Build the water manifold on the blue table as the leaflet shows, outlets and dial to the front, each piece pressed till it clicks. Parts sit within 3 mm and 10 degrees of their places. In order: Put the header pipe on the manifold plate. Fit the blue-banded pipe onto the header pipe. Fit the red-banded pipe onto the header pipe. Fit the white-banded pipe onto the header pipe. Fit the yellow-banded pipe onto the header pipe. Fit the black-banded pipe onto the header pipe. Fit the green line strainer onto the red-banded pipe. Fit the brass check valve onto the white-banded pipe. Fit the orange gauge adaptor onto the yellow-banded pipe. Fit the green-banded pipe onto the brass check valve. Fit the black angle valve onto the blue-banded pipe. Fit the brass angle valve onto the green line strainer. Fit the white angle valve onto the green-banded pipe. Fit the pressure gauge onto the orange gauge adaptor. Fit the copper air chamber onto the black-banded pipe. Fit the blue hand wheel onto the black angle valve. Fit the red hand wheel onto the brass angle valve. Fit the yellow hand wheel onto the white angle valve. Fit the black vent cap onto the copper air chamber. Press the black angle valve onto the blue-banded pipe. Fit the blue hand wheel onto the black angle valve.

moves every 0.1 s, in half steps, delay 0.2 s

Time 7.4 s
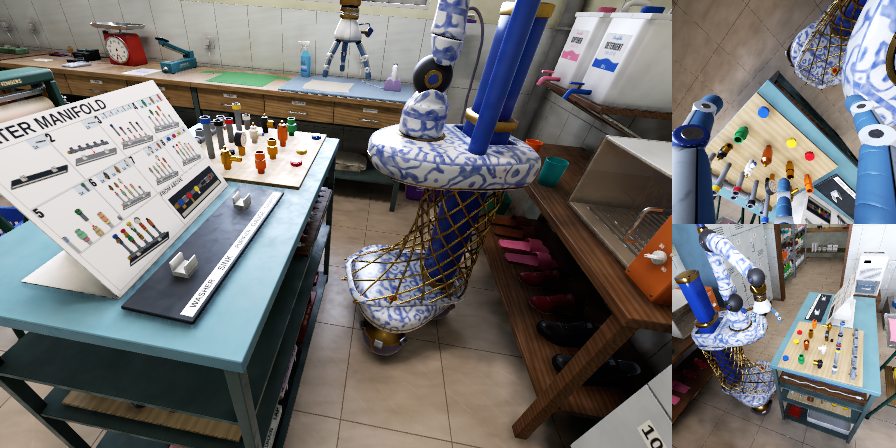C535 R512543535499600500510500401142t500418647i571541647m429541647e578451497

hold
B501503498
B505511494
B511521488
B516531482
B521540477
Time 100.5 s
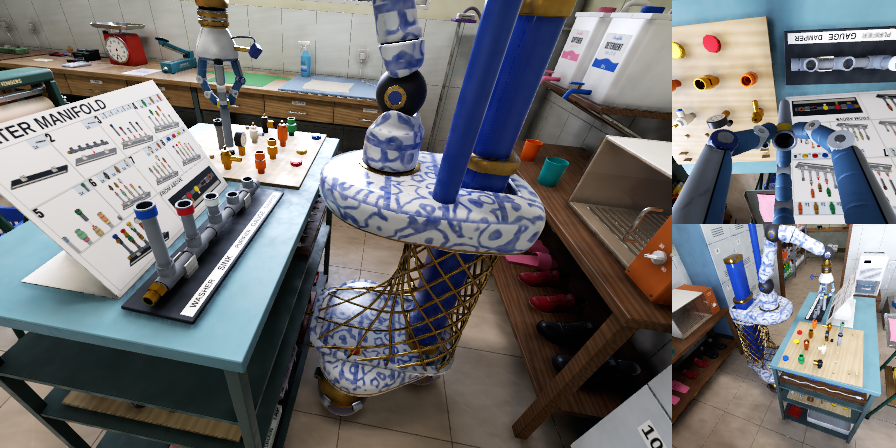C535 R438547437496600503431500428020t500483646i516509646m483509646e515455439

R527506397
R525512403
R521522420
R516530440
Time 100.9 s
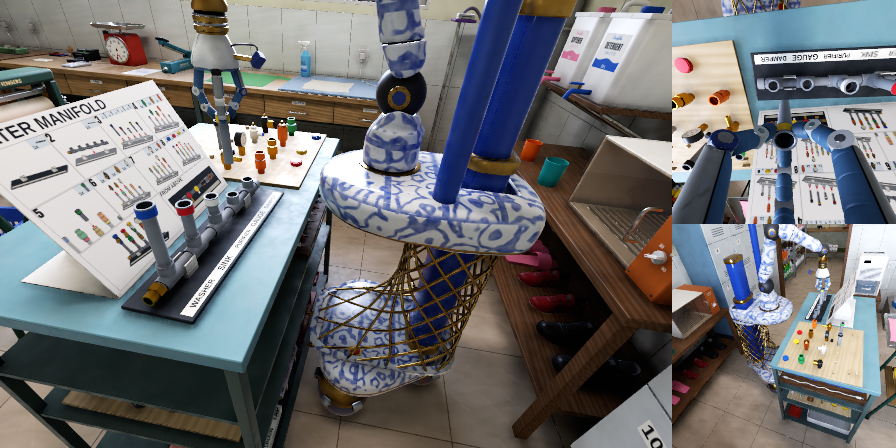C535 R444549414496600503430499428020t500483646i516509646m484510645e518454434

R509530465
R504528484
R501518496i473485482m523488486
hold
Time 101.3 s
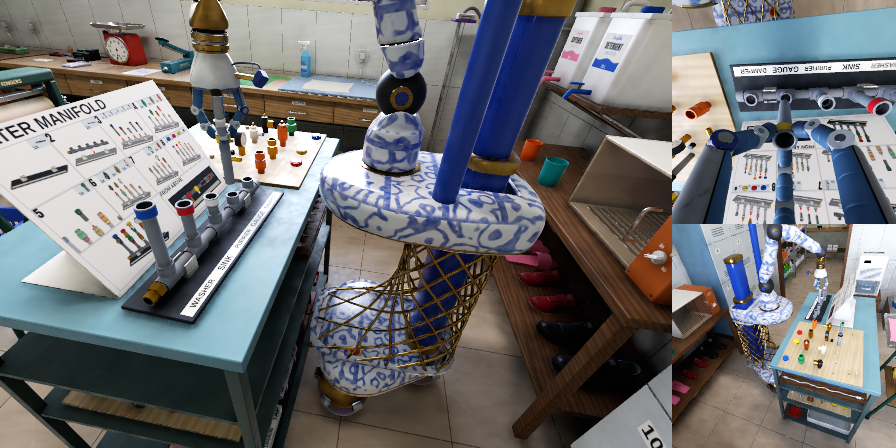C535 R447555402496600503430499428020t500483646i517508646m484510645e515455431

hold
hold
hold
R499508502499502497500
R497516503497502497500
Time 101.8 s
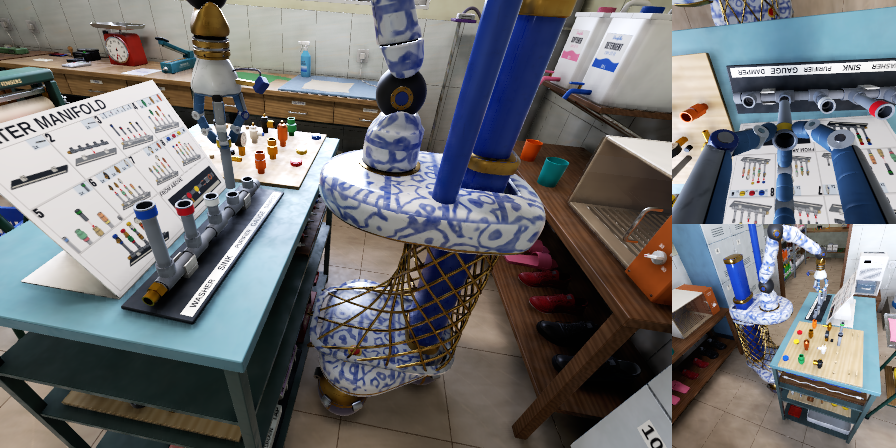C535 R447556402496600502430499428020t500483646i517509646m484510645e514456431

R497522503
R500522500
R501518498
R500514500
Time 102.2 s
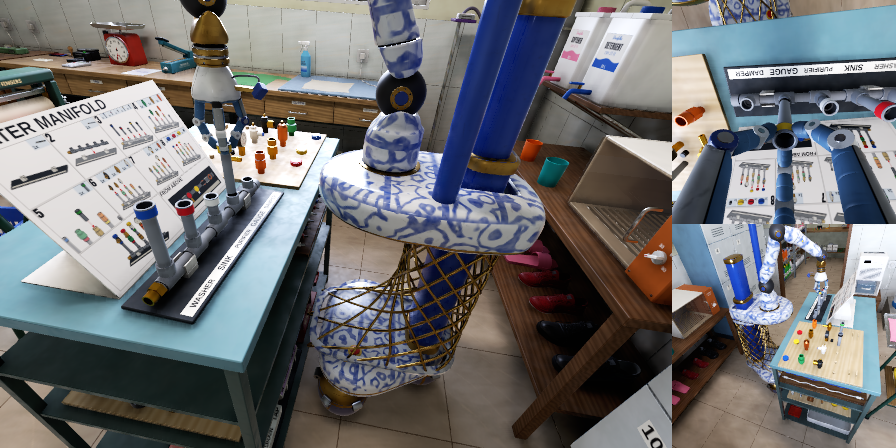C535 R446560403498600501430499429020t500483646i517509646m484510645e512456432

R502508501
R502504501
R500500500
Rt501519490i473486482m522487486
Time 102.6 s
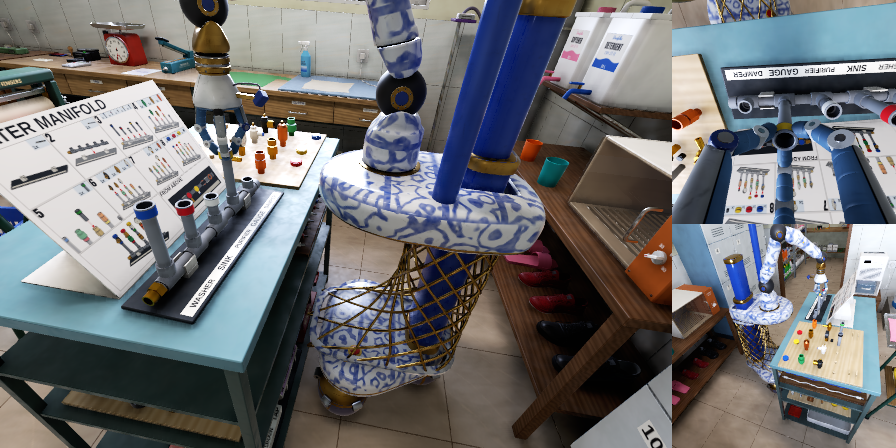C535 R446563403498600501430499429020t500483646i517509646m484510645e510457432

hold
hold
R500508500t501523486i468482475m528485480
R500518500t501525485i467481474m529484479
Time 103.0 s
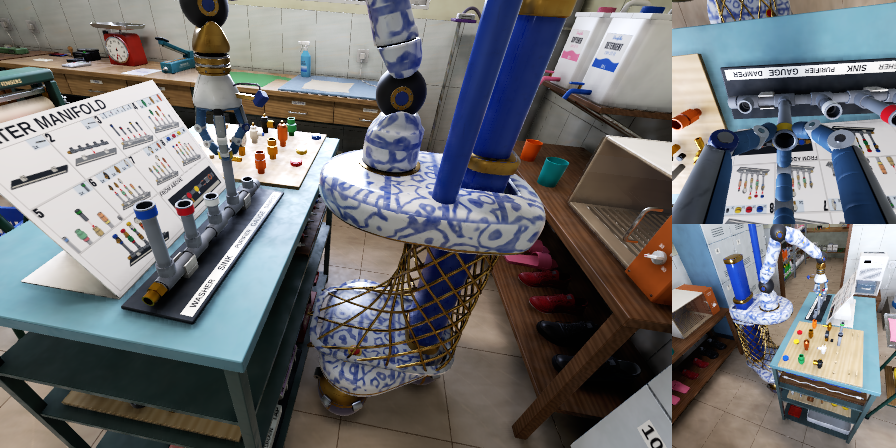C535 R446563403498600501430499429020t500483646i516509646m484509645e510457432

R500520500t501525485m530484479
R500518500t501524486
R500524500t501524486
R499528502i468481476m530483478
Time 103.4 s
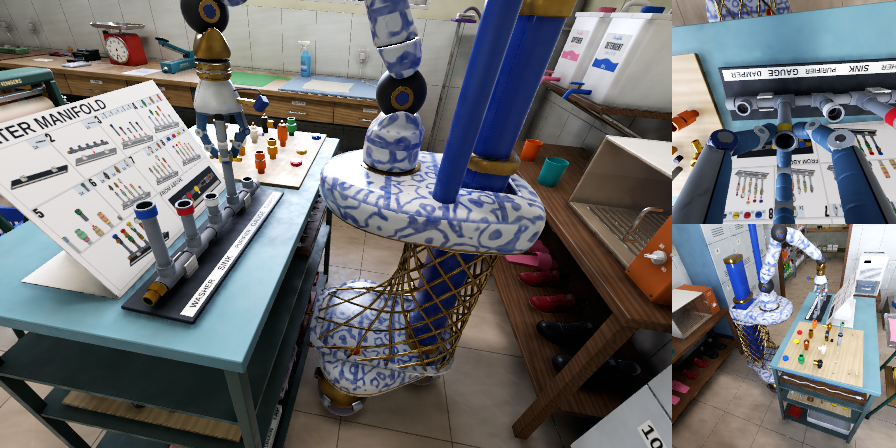C535 R446565402498600501430499429020t500483645i516509646m484509645e508458432

hold
hold
R500514500
R500506500
R499500502
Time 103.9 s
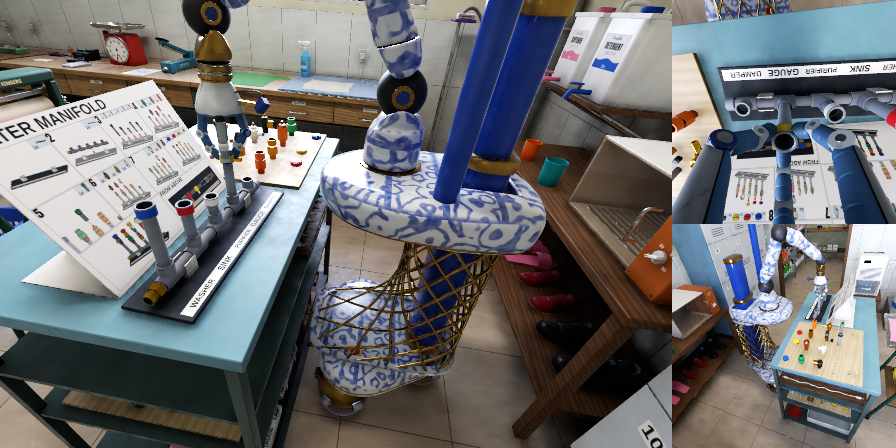C535 R446566403497600501430499429019t500483645i516509645m484508644e508458432

R499496502
hold
hold
hold
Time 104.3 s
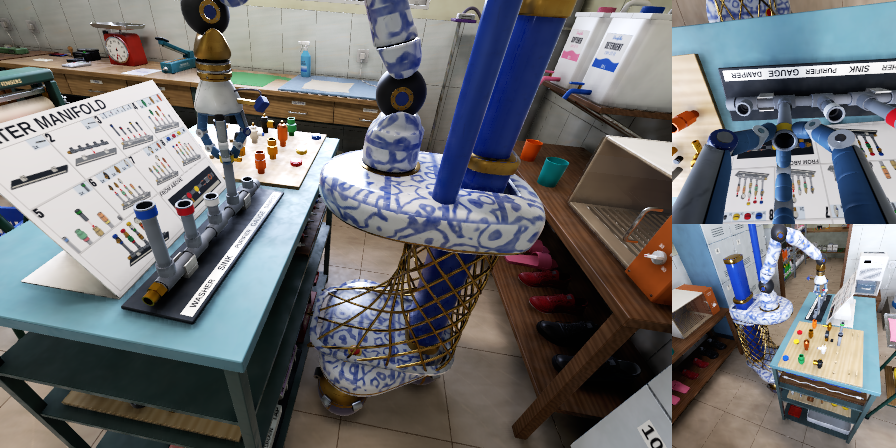C535 R446565403498600501430499429020t500482645i516509646m484509645e509458432

hold
Rt500513493i482490490m516491491
R500500500t500500499i499500500m501500500
Rt500499500i501500500m499500500
R501494503t500499500i501501500m499501500
R499472504t500499500i501501500m499501500
R497450509t500498500i501501500m498501500
R488452534t500491500i507504499m492505500
R477466564t500486501i512507500m487508501
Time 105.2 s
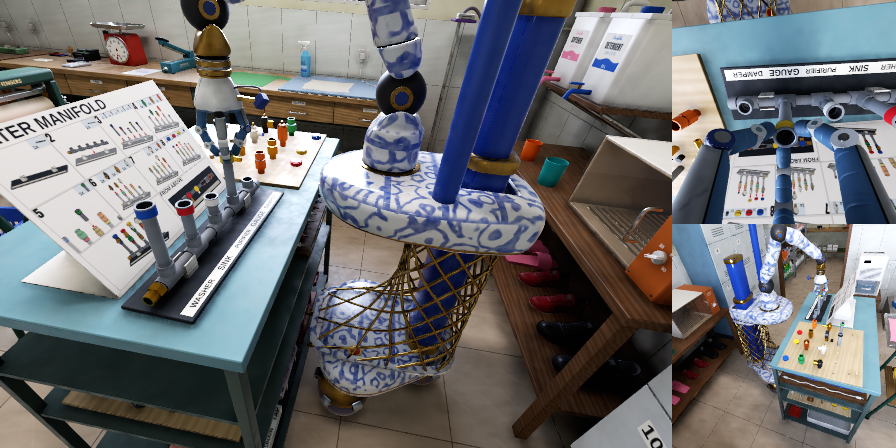C535 R446563403498600501430499429026t500480646i520511647m482510645e510457432

R468486588499498497500t500488501
R464502598t500493500
R461512601t500497500
R461516601500498500500i501501500
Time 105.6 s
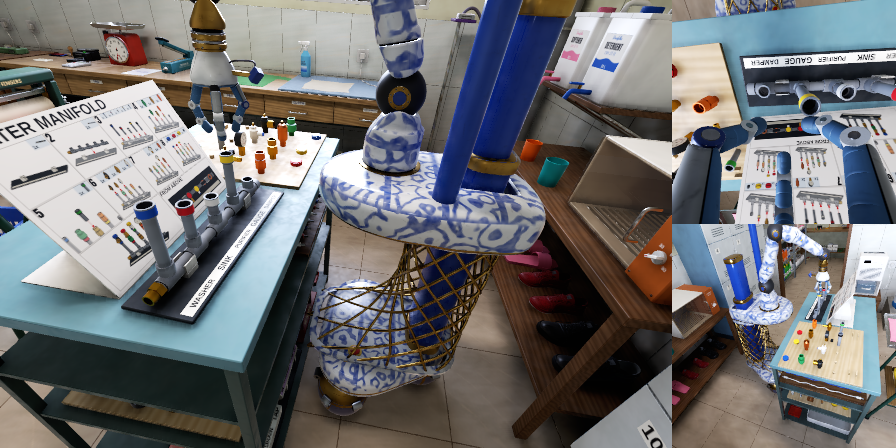C535 R442555415498600500430499429049t500467647i529516646m472516646e513456435

R463518601t500499500
R463520601e468520546
R464520600502498501500
R463520601
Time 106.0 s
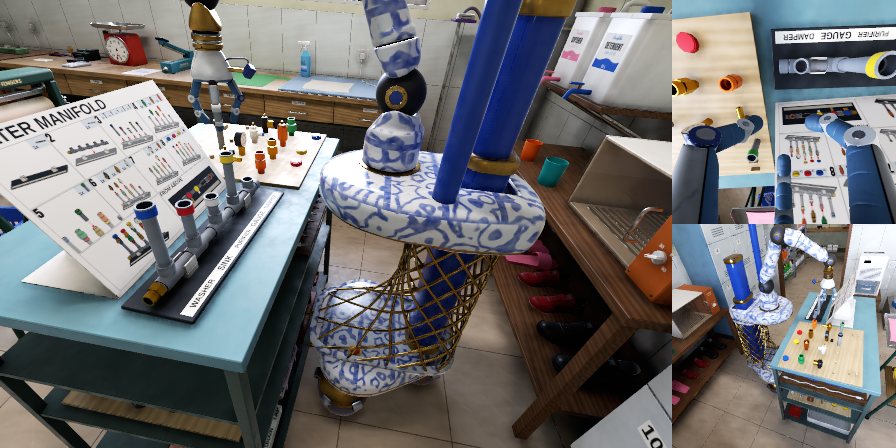C535 R434558438499600500431499428055t500464646i531518647m469518646e507459442

R464520600500498500500
R464520600
R463520601
R464518600502498501500
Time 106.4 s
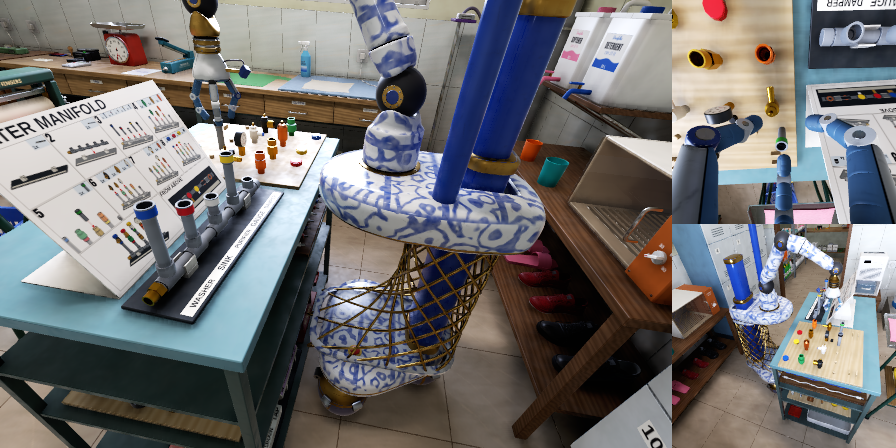C535 R426562459500600500432500427056t500464646i531518647m469518646e499465453

R464518598
R466518594
R468518582
R472516571500498500500
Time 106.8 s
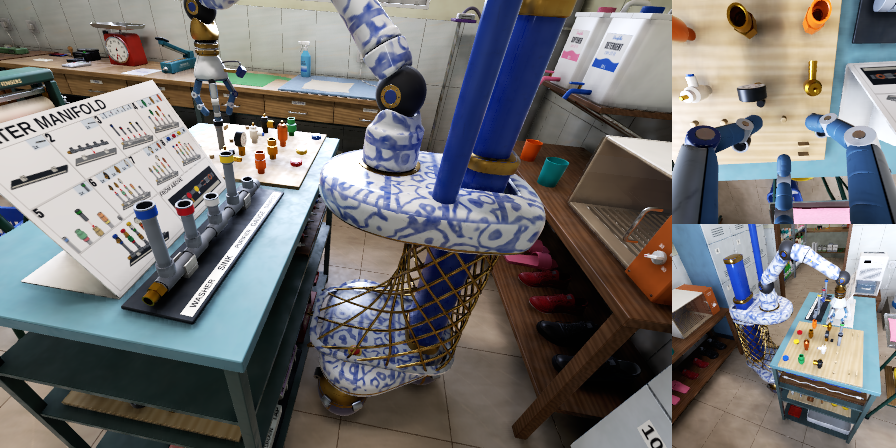C535 R418567482500600500433500426056t500464646i531518647m469518646e491474463

R478510554
R486506539
R492504521
hold
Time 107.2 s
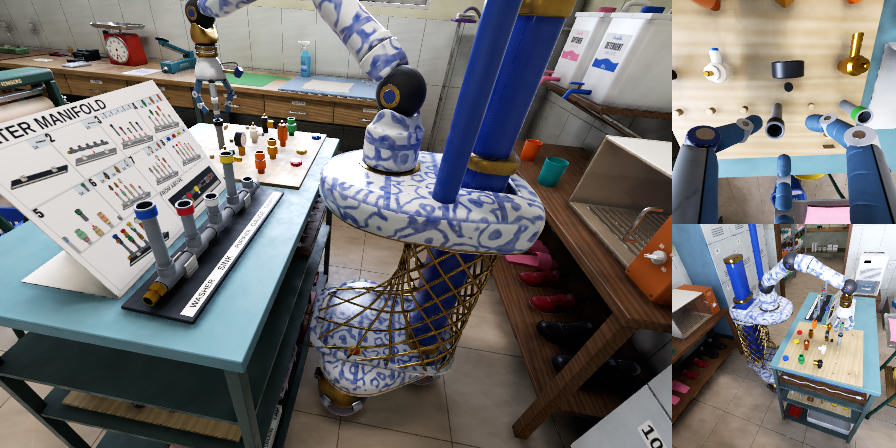C535 R412570497501600499434500425056t500464646i531518647m469518646e485485471

hold
hold
hold
R498512499t500502500i497499500m502499500
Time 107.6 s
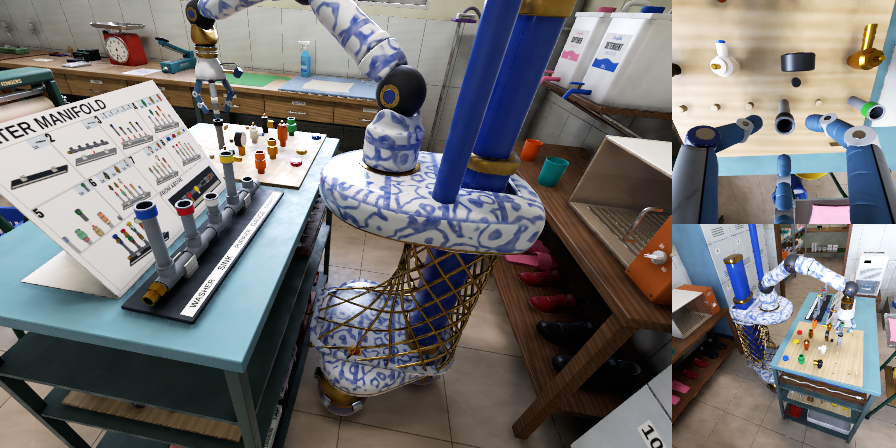C535 R411570500500600500434500425056t500464646i531518647m469518646e484487472

R499526497t500505500i496498500m504498500
R499530497i496498500
R501528498t500505500i496498500m504498500
R500522500t500505500i496498500m503498500
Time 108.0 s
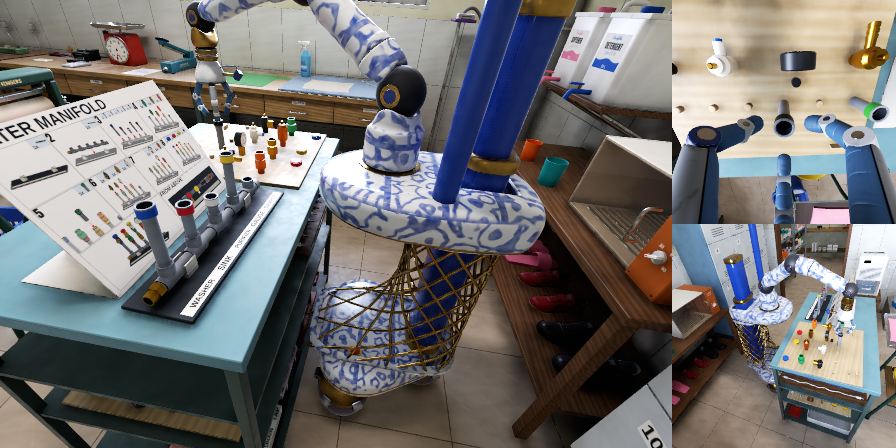C535 R411573500500600500434500425052t500466646i529517647m470517646e483488472

R500514500t500504500i496498500m503498500
Rt500504500i496498500m503498500
Rt500504500i496497500m503498500
Rt500504500i496497500m503498500
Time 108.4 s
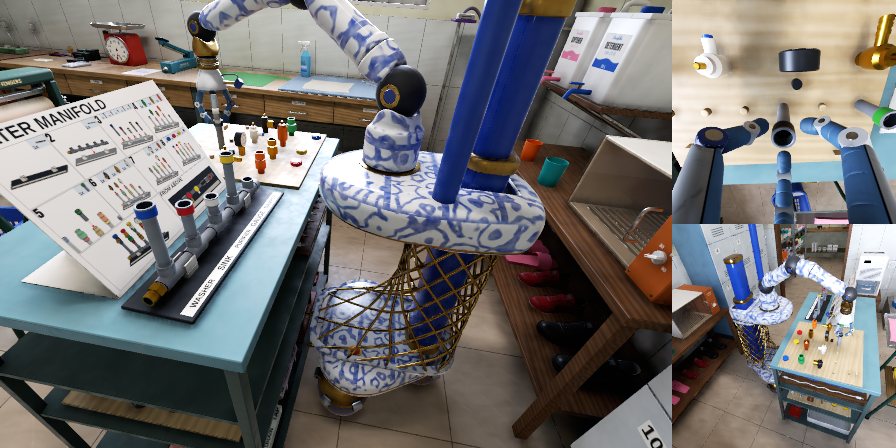C535 R411578500500600500434500425041t500472646i525514647m475515646e482489473

Rt500504500i496497500m503498500
Rt500504500i496498500m503498500
Rt500504500i496498500m504498500
Rt500504500i496498500
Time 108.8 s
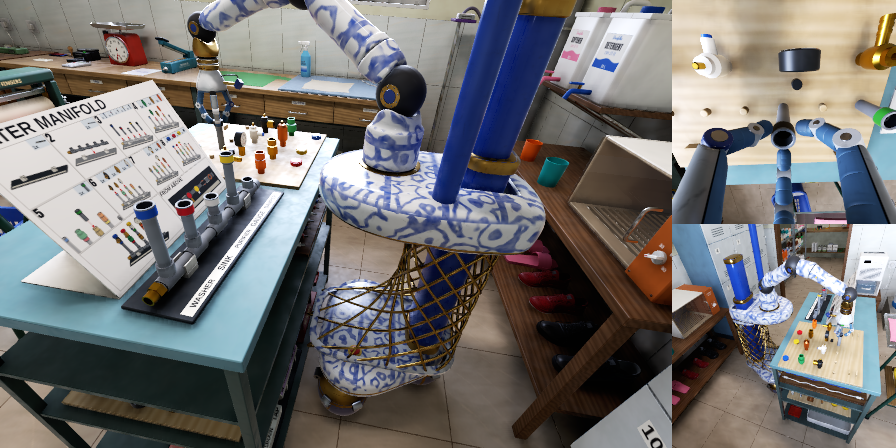C535 R411578500500600500434500425031t500477646i520511647m478513646e482489473

Rt500504500i495497500m504498500
Rt500501500i499499500m500500501
Rt500508496i489494494m510494495
Rt500516492i480488487m520489489
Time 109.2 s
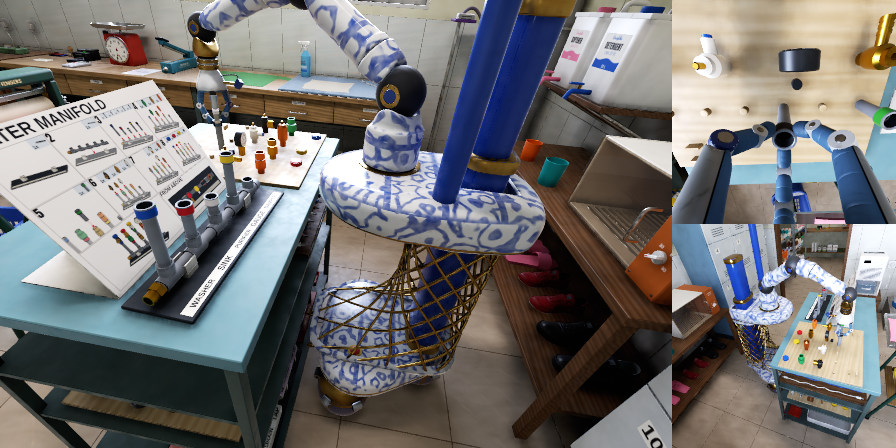C535 R411578500500600500434500425024t500481647i517510648m481511647e482489473

Rt500521489i474484482m526485483
Rt500520489m525486484
Rt500514493i481488488m518491490
R500500500t500513493i482489489m517492491
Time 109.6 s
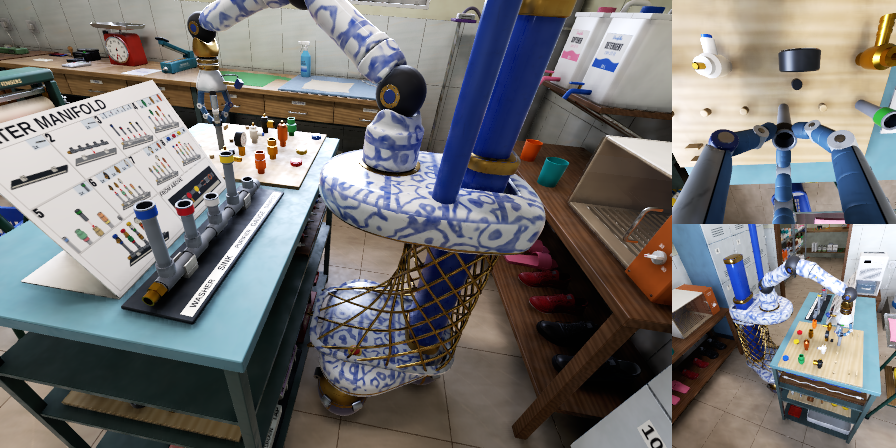C535 R411578500500600500434500425020t500483646i516509646m483509646e482489473

hold
hold
R503472497
R507444488
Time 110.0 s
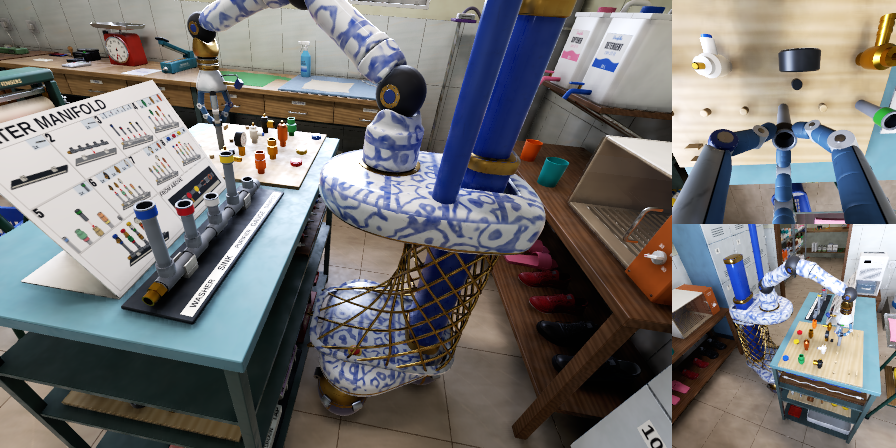C535 R411578500500600500434500425021t500482646i516509646m483509646e482489473

R520432463
R532436437500502500500
R543442418t500514493i480488488m518491490
R547454411t500516492i478486486m521490488
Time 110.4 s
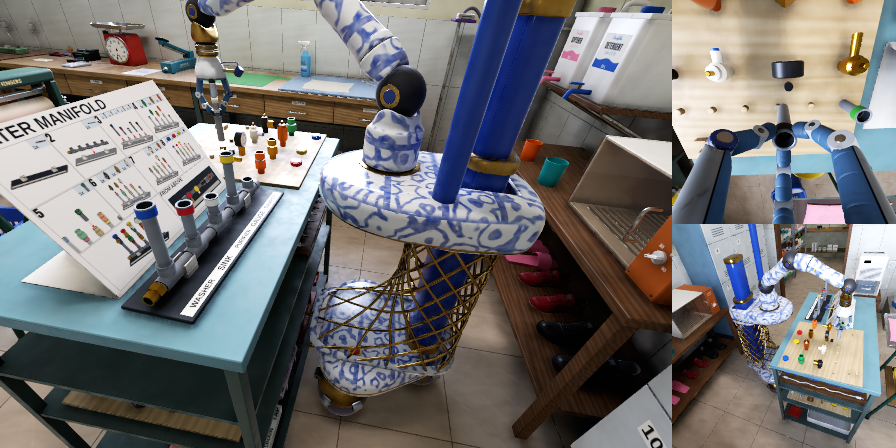C535 R413567494500600500433500425021t500482646i516509646m483509646e486483470

R551462408498502499500t500518491i475485484m523489486
R553466407t500519490i474485482m524488485
R554472405499502497500
R553478402
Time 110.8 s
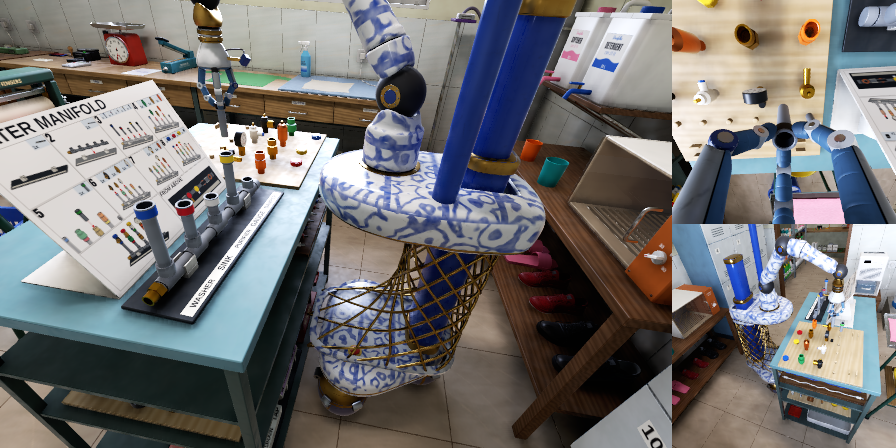C535 R424558475499600500432499427020t500483646i516509646m483509645e497468459

R550486403499502497500
R552490400
R550492399
R547496400499502497500
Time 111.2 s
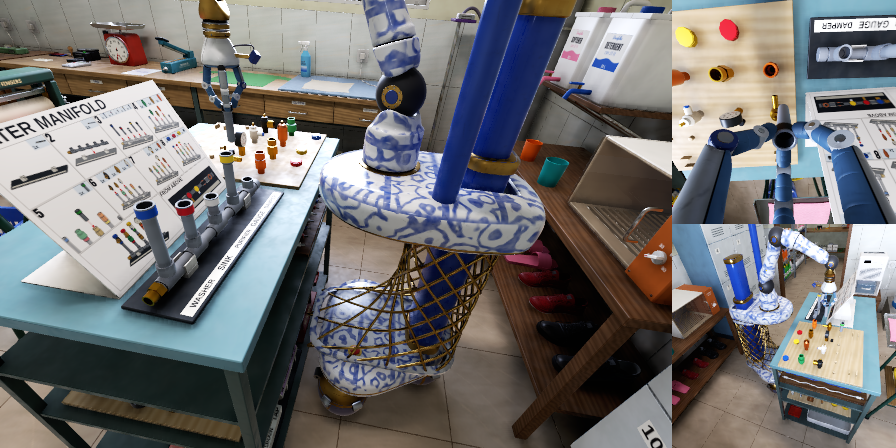C535 R435553454500600500431500427020t500483646i516509646m483509645e508459448

R548500405
R546506408
R536516424
R527526444
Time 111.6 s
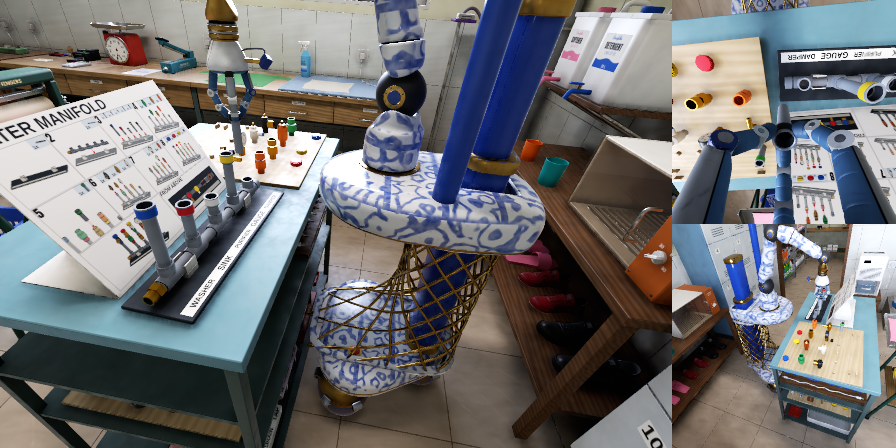C535 R445553433500600500430500428020t500483646i516509646m483509645e517455439

R516530468
R508528484t500517492i477486485m521490488
R502516494t500515493i479487487m519492490
Rt500513494i481488489m517493491
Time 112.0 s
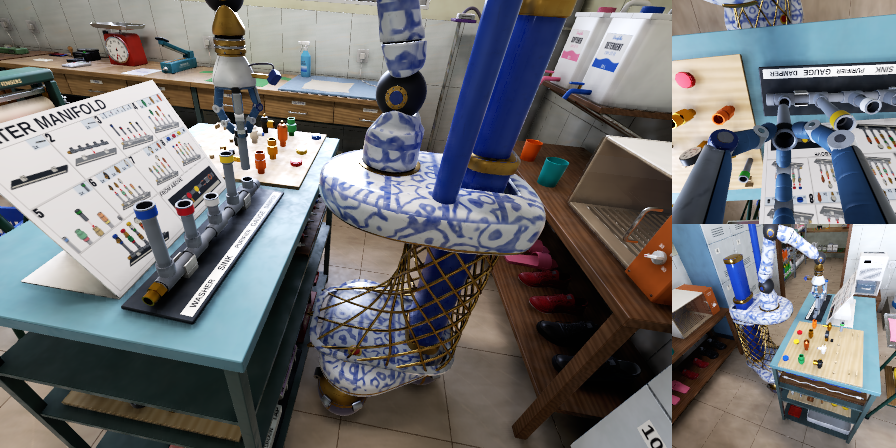C535 R450559422501600500430500428020t500483646i516509646m483509645e519454436

hold
R499500502
hold
hold
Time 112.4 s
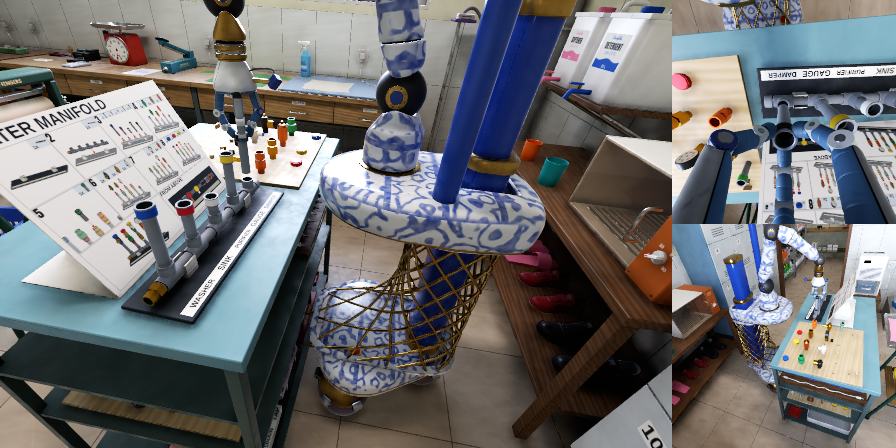C535 R451560422501600499430500428021t500482646i517509647m484510645e518455436

hold
R499508502498502499500
R499518504496502501500
R501522504
R501520503
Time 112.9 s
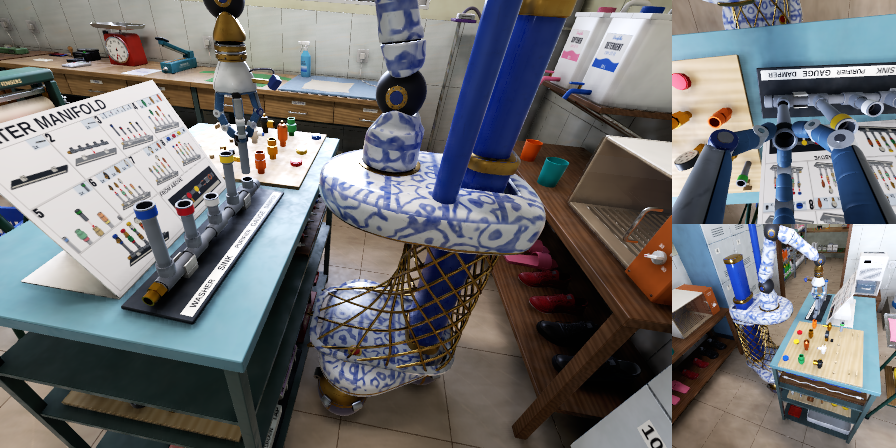C535 R450561422501600499430500428021t500482646i517509647m484510645e517455436

R500518500
R500516500
R500510500
R500502500500500500500
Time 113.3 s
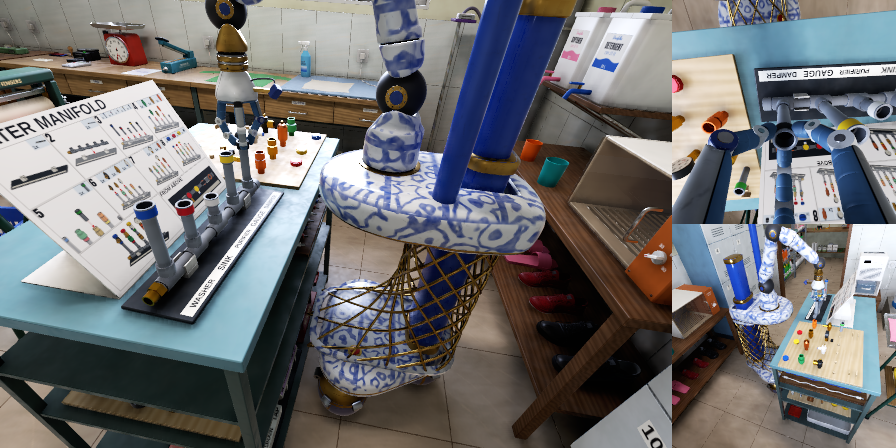C535 R450565422501600497430499429021t500482646i517509647m484510645e515455437

hold
hold
R500508500t501517491i476487484m520489488
R500518500i475486484m521489488
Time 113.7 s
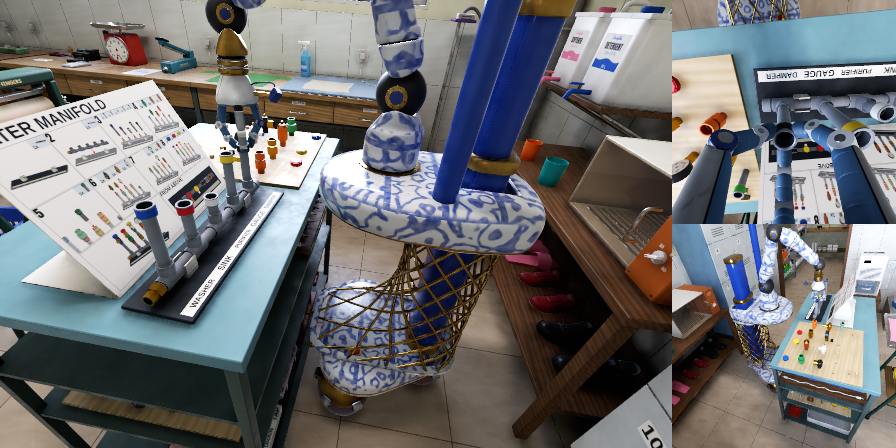C535 R450567422501600497430499429021t500482646i517509647m484510645e514456438

R500520500i475486483
R502520501t501517491
R500526500t501520490i472484481m524487485
R500528500t500522487i470483479m527484481
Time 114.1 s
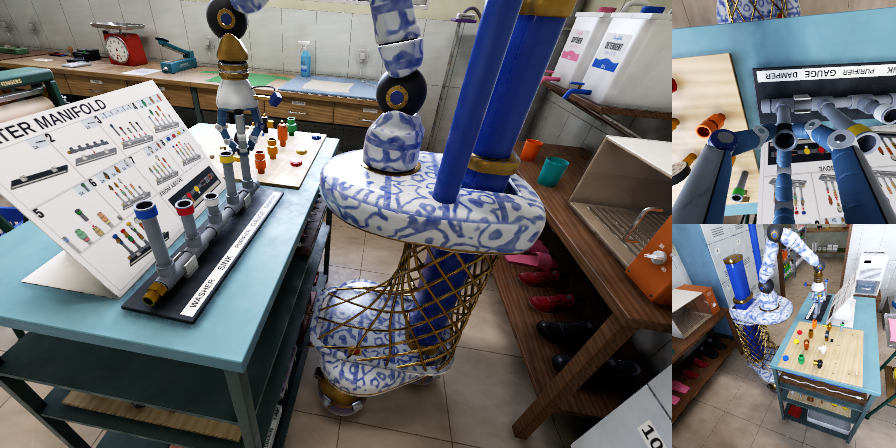C535 R450569422500600497430498429020t500483645i516509646m484510645e513456438

R500526500t500525485i468482476m529483479
Ri468482477
Rt500524486
hold
R500522500
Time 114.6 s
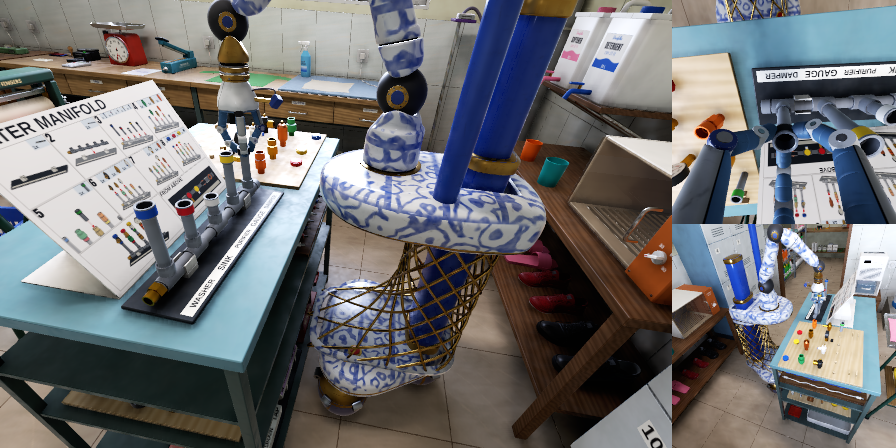C535 R450570422500600497430498429019t500483645i517509645m485508644e512456438

R502514501
R502504501
R500500500
R500496500
hold
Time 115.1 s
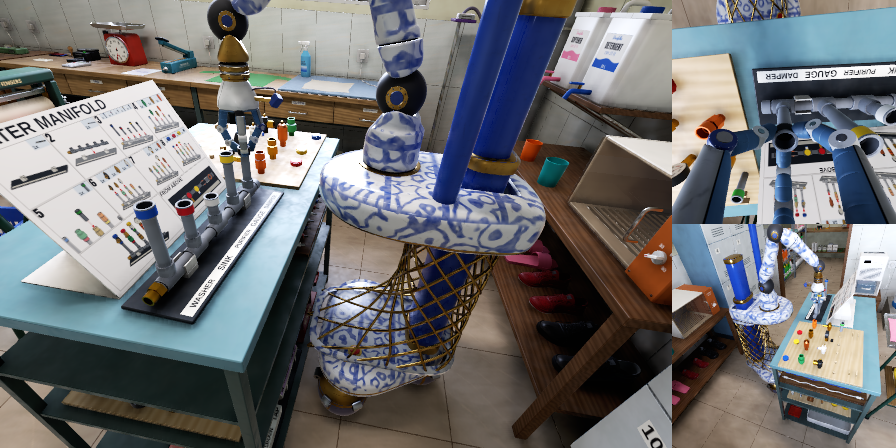C535 R451569422501600497430499429019t500483645i517509645m484508644e512456438

Rt500523487i470483479m526485482
Ri469483478m527485481
Rt500525486i467482476m529484479
Rt500519490i474486484m523487486
Rt500507497i490495496m508495496
R500500500t500499500i501500500m499500500
Rt500499500i501500500m499500500
R501494503t500499499i501501499m499501499
R501474503t500498499i501501499m499501499
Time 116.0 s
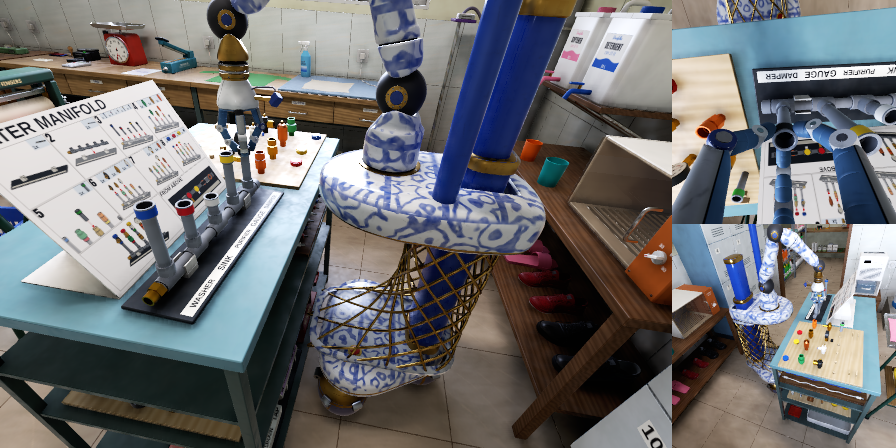C535 R451569422501600497430499429023t500481646i518510646m483509645e513456438

R501454509t500494500i504503500m495503500
R506454536t500487501i510506500m489507501
R508468565t500487501i511507501m489507502
R511486587t500491501m492505502
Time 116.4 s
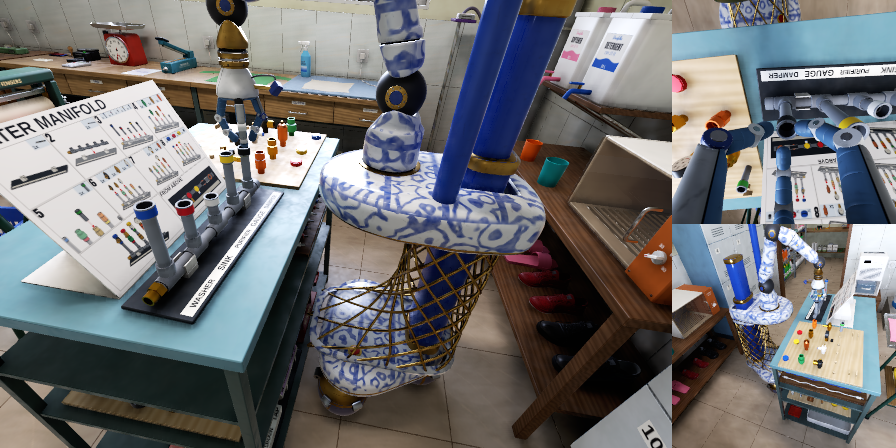C535 R451562424500600497430498429031t500476645i521512646m479511644e516455437

R513502598
R514512601503498499500t500498500m498501500
R513514603
R513516603502498501500t500499500m499501500
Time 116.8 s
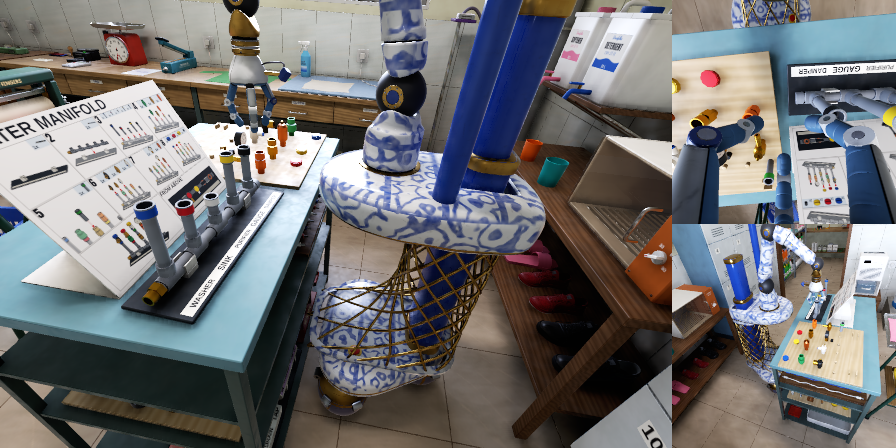C535 R454560444501600497430498429054t500465646i531518647m470517647e521454439

R513516603
R513516603
R514518601
R513518603502498501500e488512549
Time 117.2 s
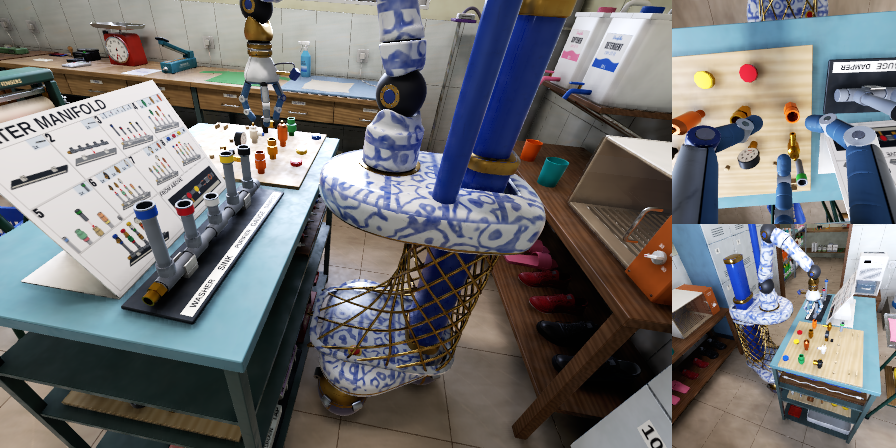C535 R457563466500600498431499428055t500464646i531518647m469518646e520455445

R513518603
R513518603
R512518600
R512518602504498501500
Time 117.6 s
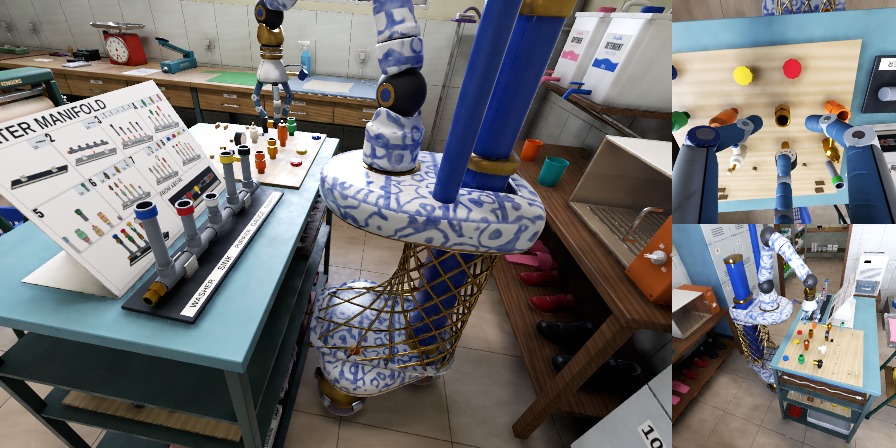C535 R460567489500600498432499427055t500464646i531518647m469518646e517458455

R512518602
R512520602
R512520602
R509522599502498501500
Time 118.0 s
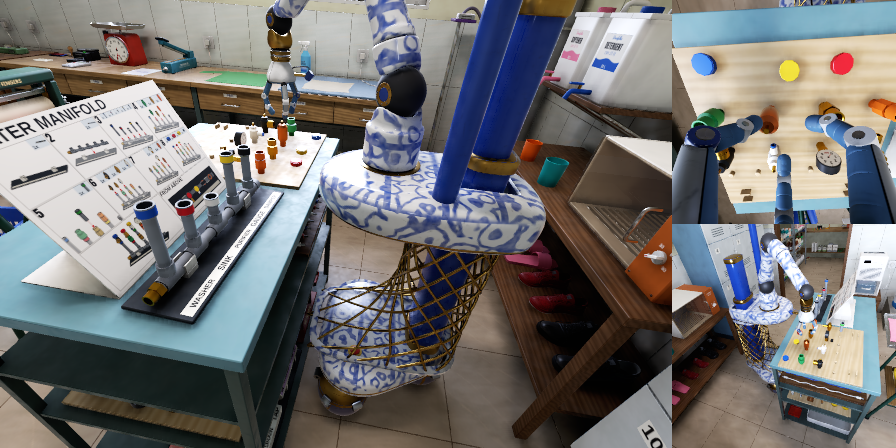C535 R463572511500600499433499426055t500464646i531518647m469518646e514463466

R508522595
R504520582
R502518571
R501514556
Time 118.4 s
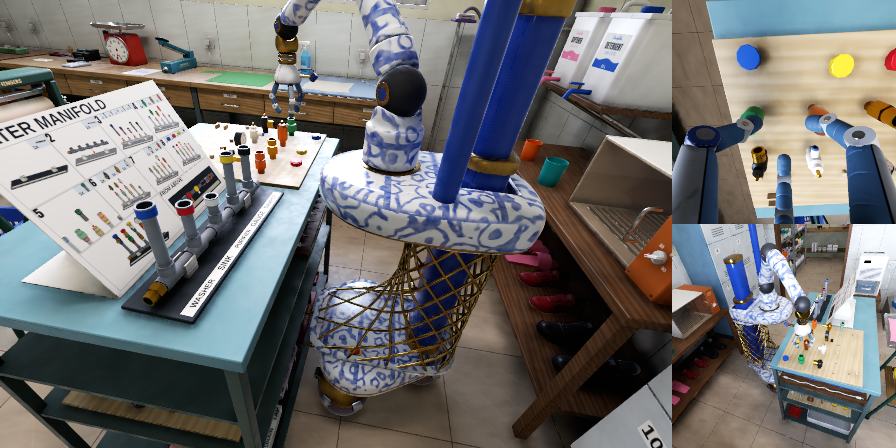C535 R465576532500600499433499426055t500464646i531518647m469518646e512471479

R501510539
R501504522
hold
R501500498502500501500
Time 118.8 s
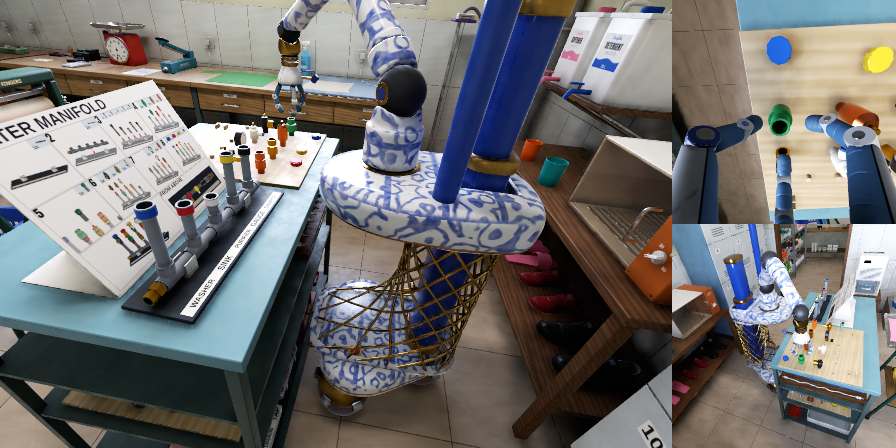C535 R465579543500600499433499426055t500464646i531518647m469518646e510479487

hold
hold
hold
R497512501t500504500i496498500m504497500
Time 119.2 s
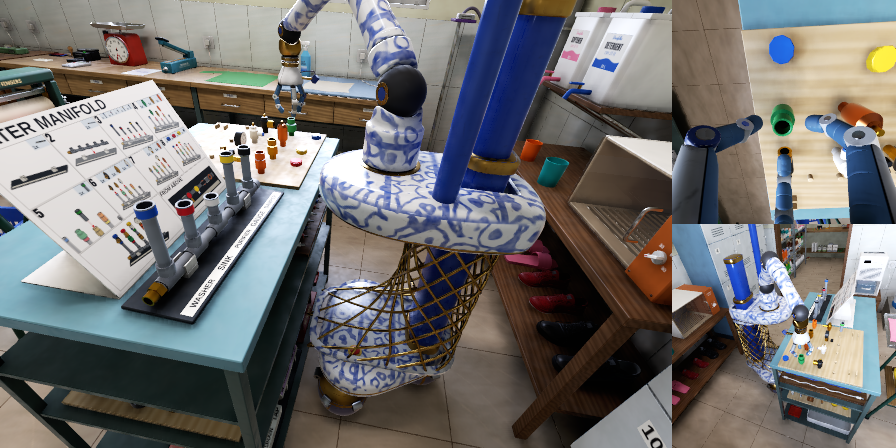C535 R465579543500600500433500426055t500464646i531518647m469518646e510479487

R497526503
R497532501t500504500i496498500m504498500
R498528499t500504500i496497500m504498500
R500520500t500504500i496497500m504498500
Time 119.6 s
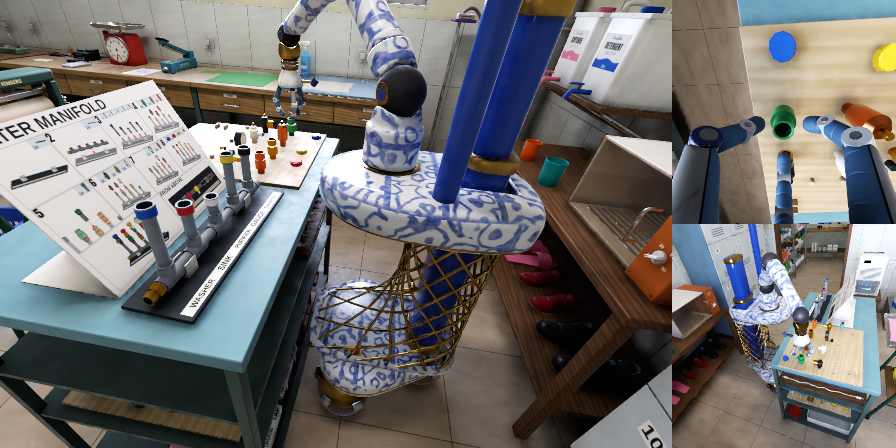C535 R465583544500600500433500426048t500468646i528516647m472516646e509480488

R500514500t500504500i496498500m504498500
Rt500504500i496498500m504498500
Rt500504500i496498500m504498500
R500500500t500504500i496498500m504498500
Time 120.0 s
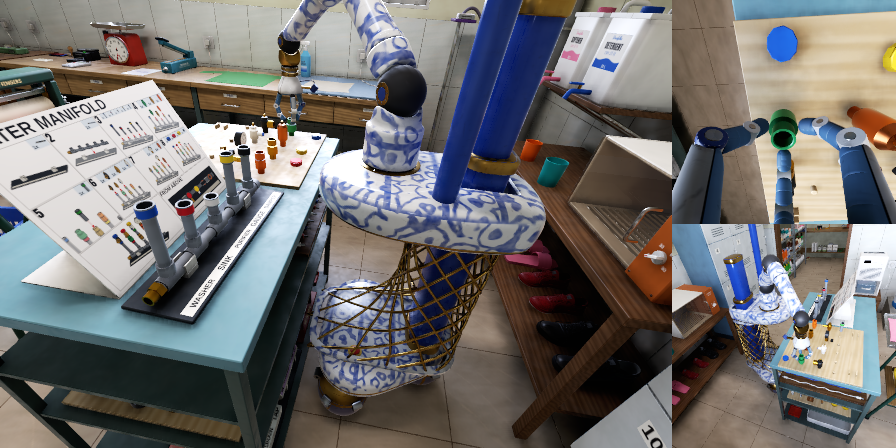C535 R465587544500600500433500426038t500472646i524513647m477514646e508482490

Rt500504500i496498500m504497500
Rt500504500i496498500m504497500
Rt500504500i496497500m504497500
Rt500504500i496497500m504498500
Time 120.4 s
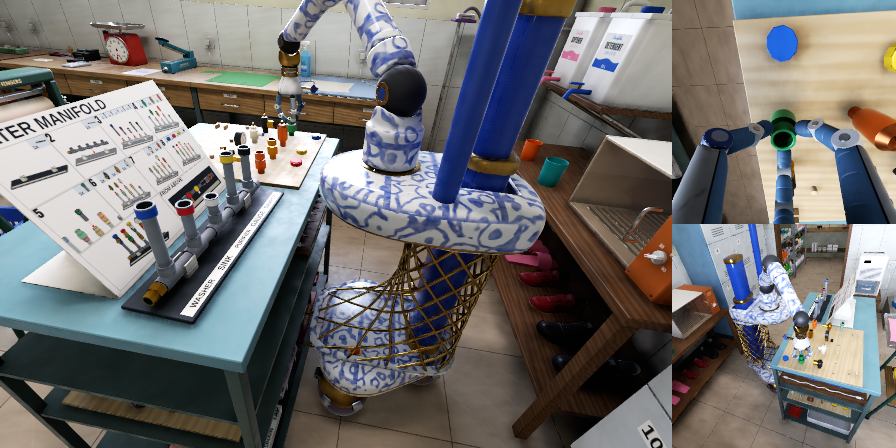C535 R465587544500600500433500426028t500478646i519511647m481511647e508482490

Rt500501500i498499499m502499499
Rt500508496i489494494m511494494
Rt500516492i479488487m521488487
R500494500t500521489i474485483m526485483
R501472498
